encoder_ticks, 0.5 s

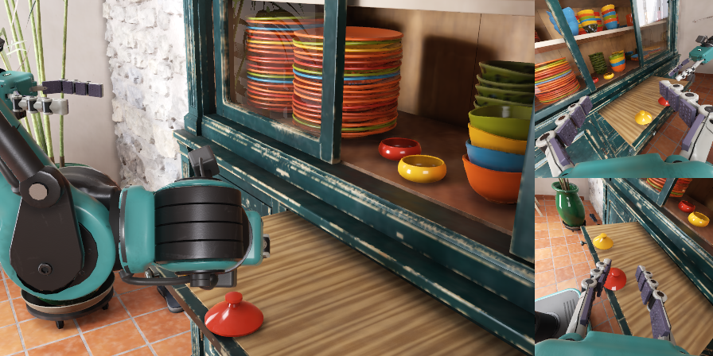R joints 26 5 151 59 83 93, 410 -122 145, 48 71 -51, 83 -55 2, 48. L joints 65 -4 145 86 105 88, 336 253 275, 77 -63 -7, -64 -77 -1, 116. Torso joints 87. Camera 130 -671 457, 48 81 -34, 86 -51 0
2346,2101,3771,2722,2994,3104,48,2792,2001,3703,3024,3241,3052,116,87

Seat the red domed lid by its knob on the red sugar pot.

2226,2162,3770,2592,2987,3150,48,2793,2002,3704,3025,3242,3052,116,87
